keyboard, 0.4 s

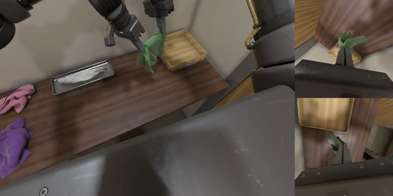R 67 365 521, 27 95 -14, 71 -30 -64, 2. L -25 367 417, 44 89 8, -71 30 64, 2. Base. Camera 600, 0 89 46, 100 0 0

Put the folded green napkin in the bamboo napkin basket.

R> d1 L> d1 B 27 -3 -12.0
